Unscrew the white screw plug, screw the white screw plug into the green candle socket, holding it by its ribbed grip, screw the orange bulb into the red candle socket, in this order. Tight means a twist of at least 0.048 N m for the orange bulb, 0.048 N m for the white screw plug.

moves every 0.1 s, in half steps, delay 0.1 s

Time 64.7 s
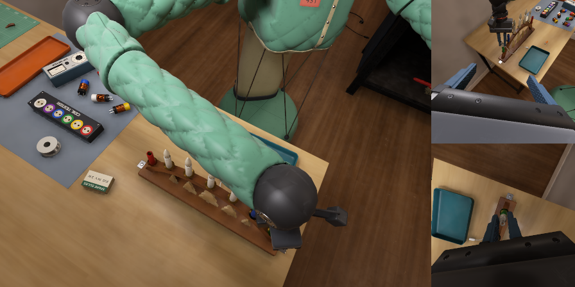C560 R544637278526597503512500401019e444587371 L608588296425563480497528596110e722630375

R501496504500474500500
hold
R501496502
hold
hold
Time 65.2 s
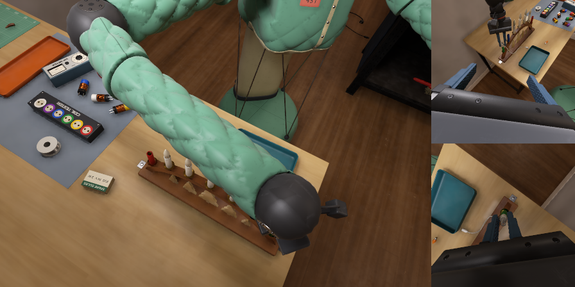C560 R544637278525597508530500405019e446588369 L608588296425563480497528596110e722630375

R501496502500500500490
hold
hold
hold
R501496502500506500500
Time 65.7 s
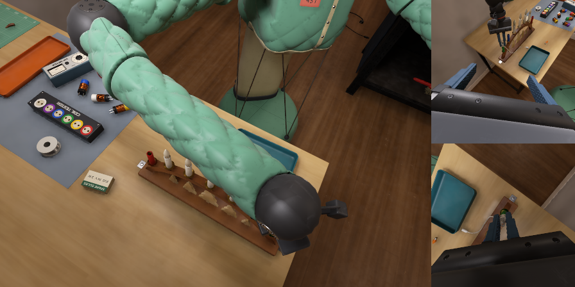C560 R544637278525597508530500405013e446588369 L608588295425563480497528596110e722630375

R501496502500528500495e505498495
R501496502499554502500
R502496501499578502500
R500496500500594500500e491490510
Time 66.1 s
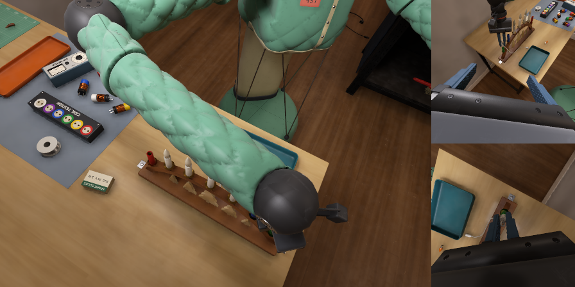C560 R544637278526597503511500401013e445587371 L608588296425562480497528596110e722630375

R500496500500598500500
R500496500500600500500
R500496500500602500500
R500496500500600500500e515480490
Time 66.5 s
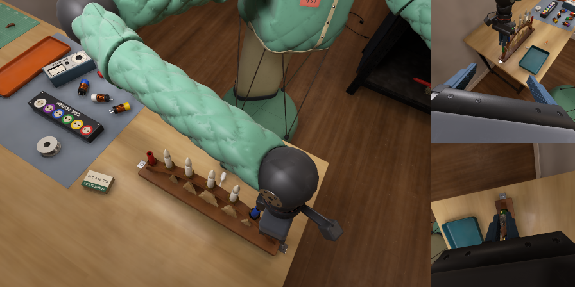C560 R544637278521597485444500417013e441584374 L608588296425562480497528596110e722630375

R499496502500600500500
R499496502500600500500
R499496502500600500500
R499496502500598500500e540484470
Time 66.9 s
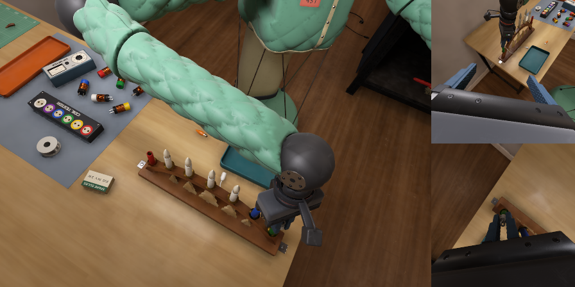C560 R544637277506597475403500475013e444580373 L608588295425562480497528596110e722630375

R499496502498584499500
R501496502498564499500
R499496502500550500500
R499496502500544500500
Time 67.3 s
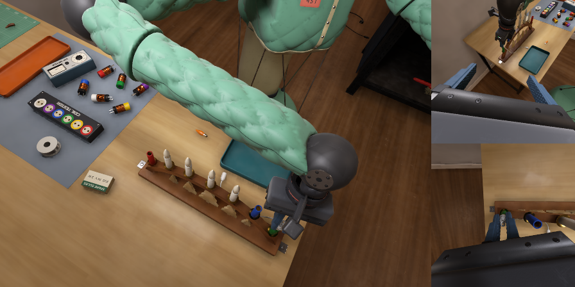C560 R543637277491597475406500534013e449577369 L608588295425562480497528596110e722630375

R499496502500538500500e526494480
R501496502500532500500
R501496502500522500500
hold
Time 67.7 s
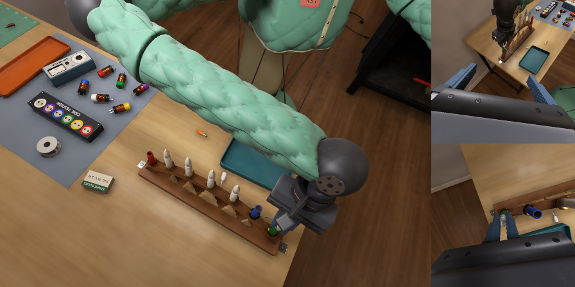C560 R543637277485597479419500559013e452575367 L608588296425562480497528596110e722630375

hold
hold
R501496502
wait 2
R501496502500504500500
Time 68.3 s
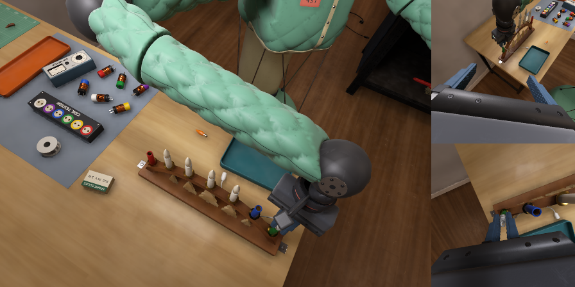C560 R543637277484597480421500562013e452575367 L608588296425563480497528596110e722630375

R501496502500510500500
R501496504500518500500
R501496504500524500500
R501496504500524500500
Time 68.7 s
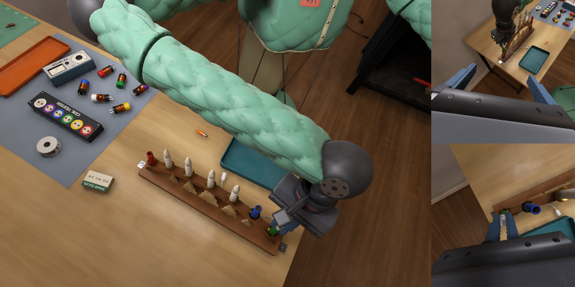C560 R543637277482597481427500569013e453575366 L608588295425563480497528596110e722630375

R501496504500518500500
R503496505500512500500
hold
hold
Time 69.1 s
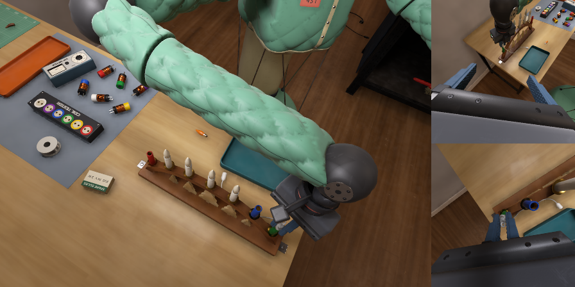C560 R543637277480597483436500577013e454574365 L608588296425563480497528596110e722630375

R503496505502510501500
R503496505502520501500
R503496505500524500500
R503496505500522500500
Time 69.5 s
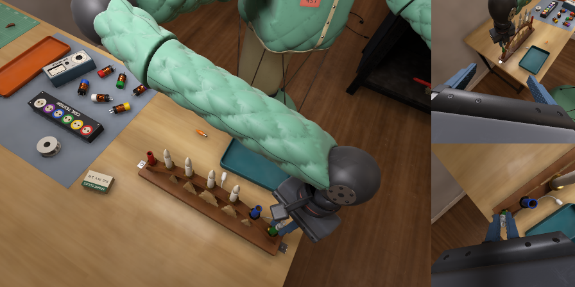C560 R543637277479597485443500582013e455574365 L608588295425563480497528596110e722630375

R503496505500514500500
hold
hold
R501496502500500500500
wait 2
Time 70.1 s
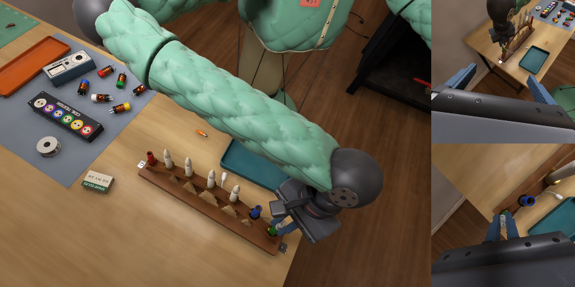C560 R543637277477596487450500586013e456574364 L608588296425562480497528596110e722630375

hold
R501496502500500500520
hold
hold
hold
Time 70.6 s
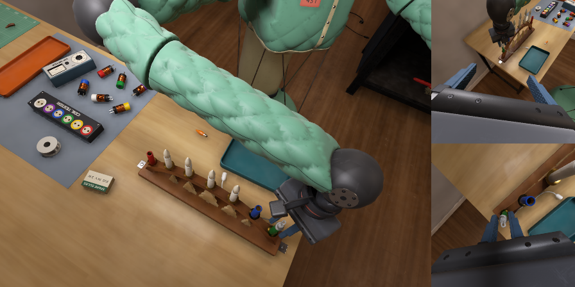C560 R543637277477597487450500586032e456574364 L608588296425562480497528596110e722630375

R501494502
R503478503
R505458505
R513436520502488499500
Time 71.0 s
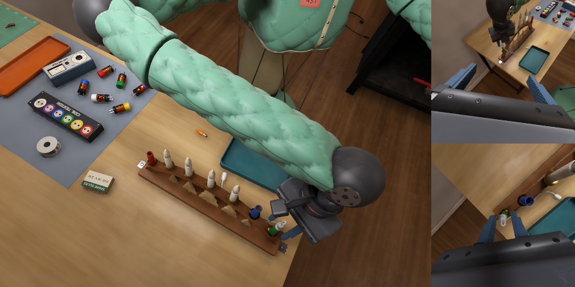C560 R543635277477597487450500586033e456574364 L608588295425563480497528596110e722630375

R522424539505472495500
R522444562506456493500
R513482580507444491500e461510527
R487514584505438491500e443524540
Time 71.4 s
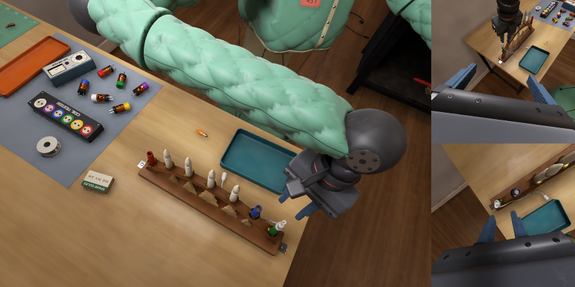C560 R547624287484598485431500572033e453571367 L608588296425562480497528596110e722630375

R461530574504438493500
R441538571502438492500
R436538567500440492500
R434538567498438493500
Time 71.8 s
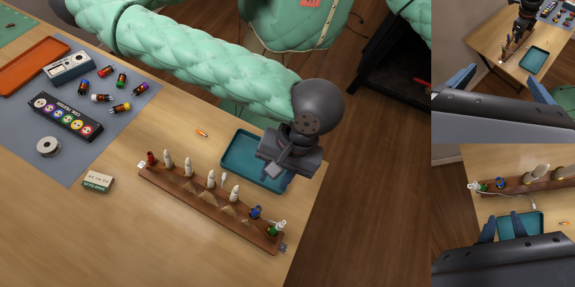C560 R538630302497598483407503535033e438577380 L608588295425563480497528596110e722630375

R436538567496438493500
R434538567493440494500
R431538570493440494500e430544601
R433536570491440495500
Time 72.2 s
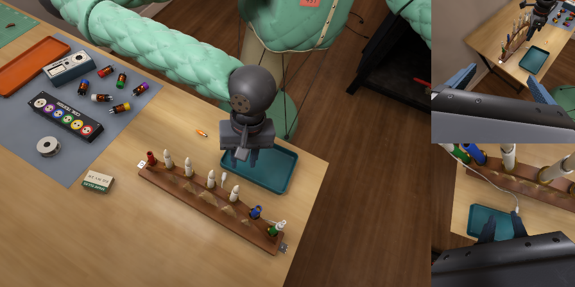C560 R524639316510597480401508492033e420588400 L608588296425562480497528596110e722630375

R431536574489440495500
R433540575487440494500
R435544577485440496500
R441548583482442497500
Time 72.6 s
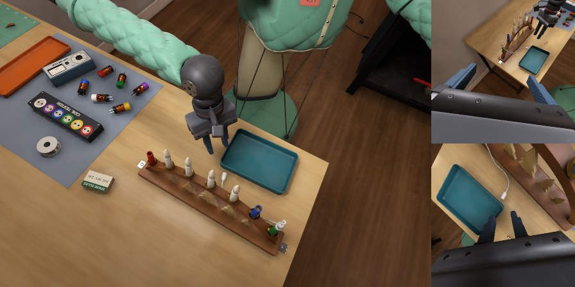C560 R510648331522595478414509450033e407598427 L608588296425562480497528596110e722630375

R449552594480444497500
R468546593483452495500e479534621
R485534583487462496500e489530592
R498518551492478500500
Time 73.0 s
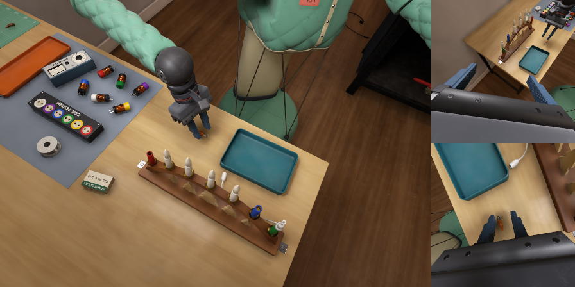C560 R502658350533591476439502421033e401606456 L608588296425562480497528596110e722631375

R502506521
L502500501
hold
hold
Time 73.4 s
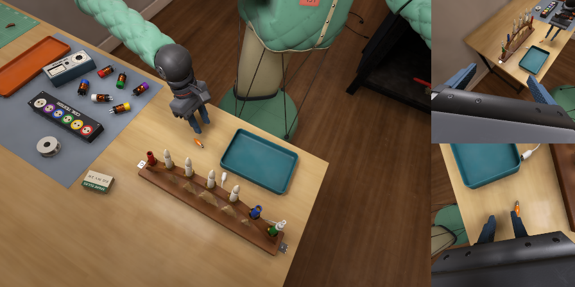C560 R502660354534591476444500417033e401608463 L608589295425562480497528596110e722631375

hold
R498498493500508500500
R495502482500516500500 L503496503
R494508469500524500500
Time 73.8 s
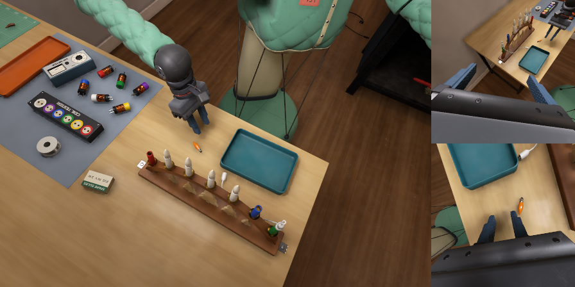C560 R501660353534591475441500419033e401608463 L608588296425563480497528596110e722631375

R493512459500532500500
R492514456500536500500
R492516462498532499500
R494520476498524499500
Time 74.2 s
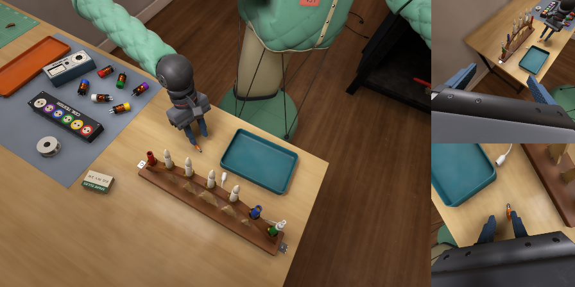C560 R499663344528591469424500435033e401607458 L608588295425563480497528596110e722631375

R496524491
R501518498500504500500
R501510502
R501502502
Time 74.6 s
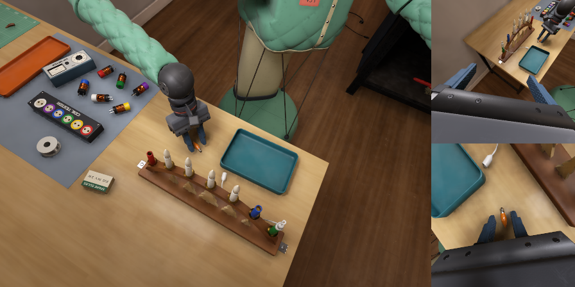C560 R498668342525591466419501441033e401606455 L608588296425563480497528596110e722631375

hold
hold
R501496502499500502477
hold
hold
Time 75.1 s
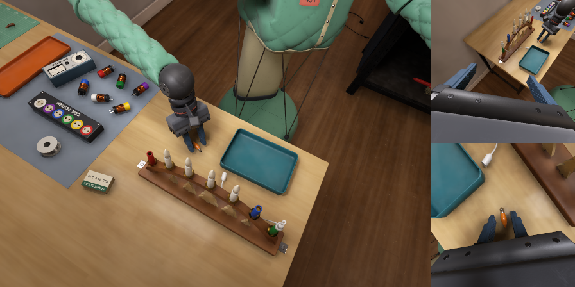C560 R498669342525591466419500441033e401606455 L608588296425562480497528596110e722631375

hold
hold
R502496501500500500497
hold
hold
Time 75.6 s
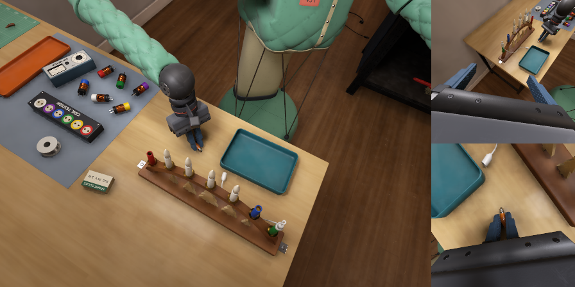C560 R498669342525591466419500441012e401606455 L608588296425563480497528596110e722631375

hold
hold
R497474495
R493452488498498501500
R487444480484478512500
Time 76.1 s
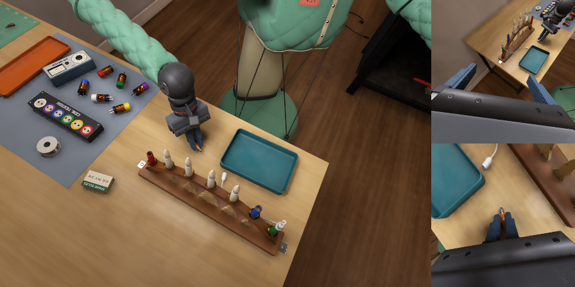C560 R498666341524591466419500441012e401606454 L608588296425563480497528596110e722631375

R482446476471456523500
R476448475464446532500e499508510
R474448474464446533500
R472450474463446535500
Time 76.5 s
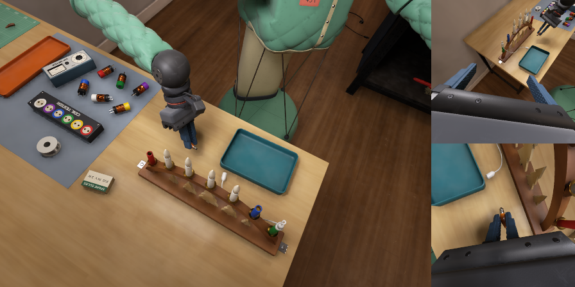C560 R493655336521587455442474422012e401606457 L608588296425562480497528596110e722631375

R470452473464446540500
R469452477465448542500
R469454479465450544500
R468456481466450547500e500506515
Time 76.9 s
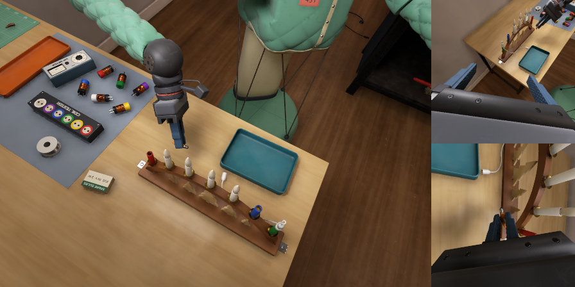C560 R487646330516580442487443419012e401607461 L608588296425562480497528596110e722631375

R470458481468452547500e498508516
R469458483468454549500e500506516
R470460488469456552500e499504518
R474458489468458553500
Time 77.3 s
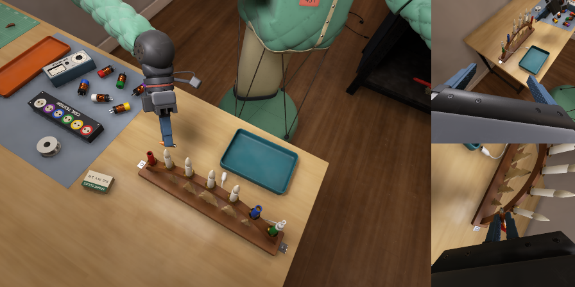C560 R480638326512570430536431437012e401609467 L608588296425562480497528596110e722631375

R478460490470460556500
R477462492471462558500
R479464492471464558500
R479468492471466560500e501498511
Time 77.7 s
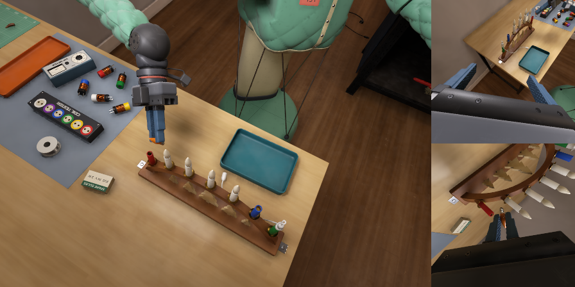C560 R474630324507558419577445467012e401609472 L608588296425562480497528596110e722631375

R480476490473468561500e499498510
R483488487474470563500e499496504
R487498486476474562500e498496499
R495514495481482547500
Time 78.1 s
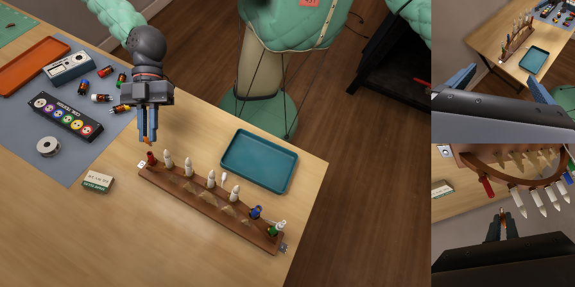C560 R470627321503545411598483495012e401608477 L608588296425563480497528596110e722631375

R499522502489490526500
R503518505
hold
R501498502500500500500
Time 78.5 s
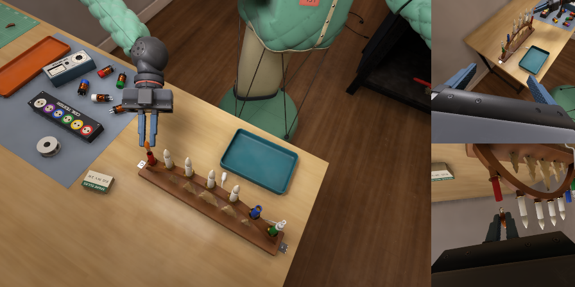C560 R470631321502540408600500502012e401608478 L608588296425563480497528596110e722631375

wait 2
R501500502
R499506502
R500508500
R501508502
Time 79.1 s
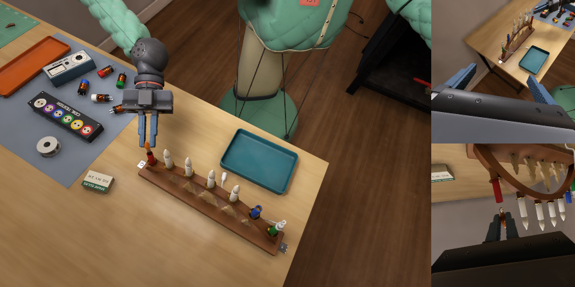C560 R470632321502540408600500502012e401608478 L608588296425563480497528596110e722631375

R501506502
R501506502
R501504502
R501504502
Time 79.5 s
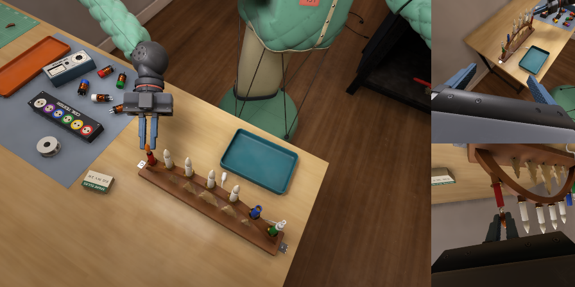C560 R470634321502540408600500502012e401608478 L608588296425563480497528596110e722631375

R501502502
R501504502
R501506502
R501506502
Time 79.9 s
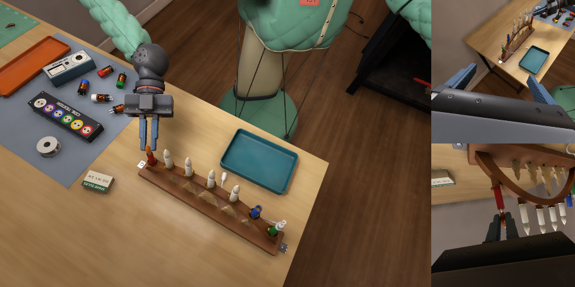C560 R470635320502539408600500502012e401608478 L608588296425562480497528596110e722631375

hold
hold
R501496502500500500500
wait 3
R501496502500500500510
hold
hold
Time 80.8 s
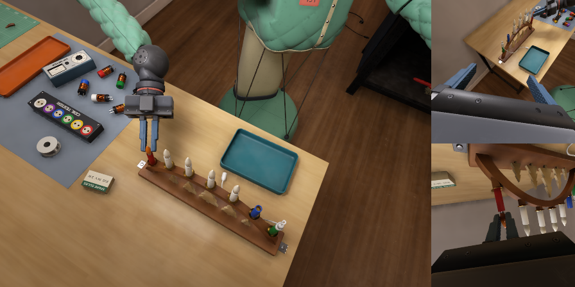C560 R470636320502540408600500502012e401608478 L608588296425563480497528596110e722631375

hold
R501496502506500502500
R501498502520500502500
R499500502537500502500
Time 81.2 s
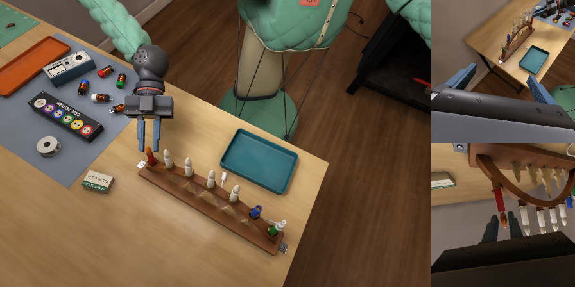C560 R470636320502541409600500502022e401608477 L608588296425563480497528596110e722631375

R501500502553502502500
R503498503562500503500
R504498501570500503500
R501498502578500505500
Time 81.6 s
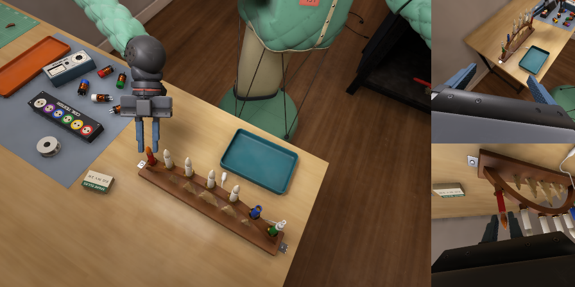C560 R469637320501569428600500502022e400603467 L608588296425562480497528596110e722631375

R503496505580500504500
R505494505578500503500
R502494507582500504500
R503492505579500506500e543486360 Le493502496
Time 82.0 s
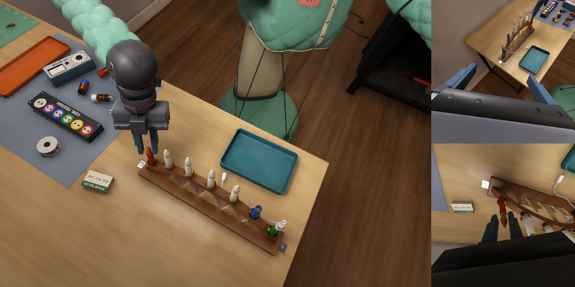C560 R469637321501597475600499502022e403601442 L608588295425563480497528596110e722631375

R501494504565500506500
R501490504546500505500
R500494506528500504500
hold
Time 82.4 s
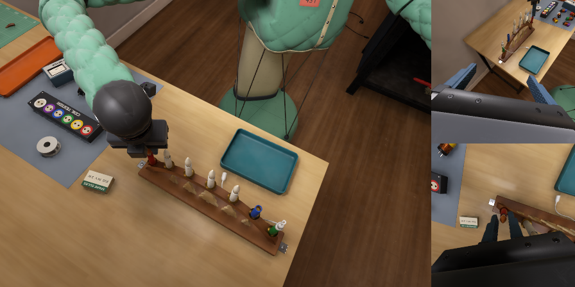C560 R470637321500598521600499502022e410598421 L608589295425563480497528596110e722631375

L501496504
hold
R502498501
hold
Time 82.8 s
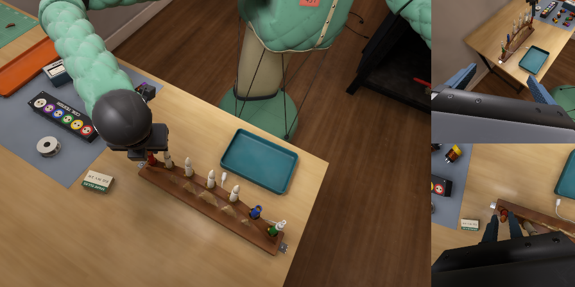C560 R470636322499597526600500503022e410598419 L608588296425563480497528596110e722630375

R502498501 L502498501
R500498500
hold
hold
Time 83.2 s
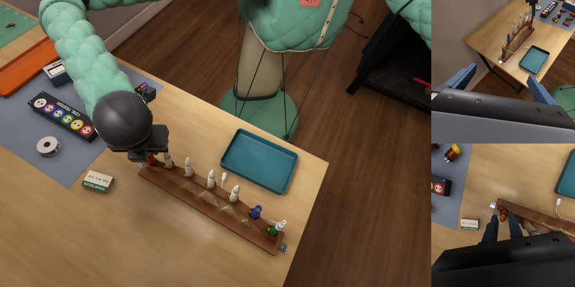C560 R470637321499597526600500502022e411598418 L608588295425563480497528596110e722631375

hold
R503496503500500500487
hold
hold
hold
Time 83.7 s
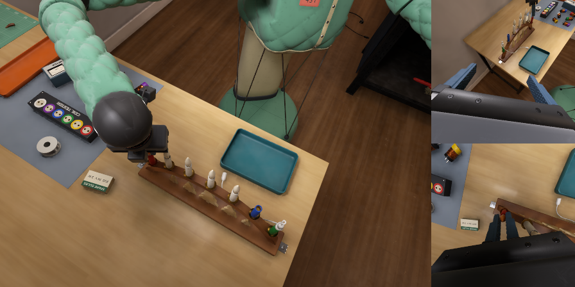C560 R470637321499597526600500502012e411598418 L608588295425563480497528596110e722631375

R501496502500512500500
R501496502500536500500
R501496502500562500500
R503496503500586500500 L501496504
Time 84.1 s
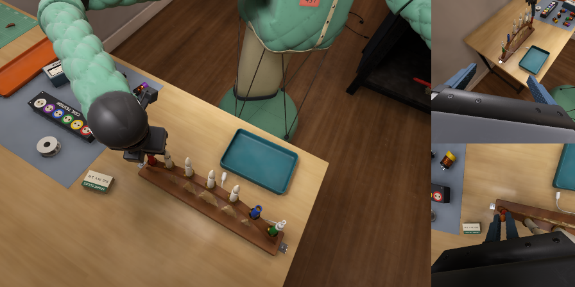C560 R470637321504597526599500486012e410598419 L608588295425563480497528596110e722631375

R504496501499600502500
R504496501499604502500
R504496501500604500500
R502496501500604500500
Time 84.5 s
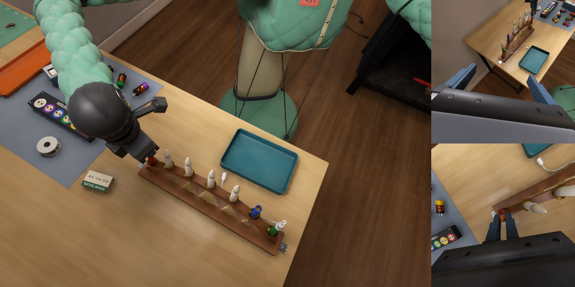C560 R470637321520597516565500424012e408600425 L608588296425563480497528596110e722631375

R502496501502602501500
R502496501502606501500
R502496499500606500500
R502496499500604500500
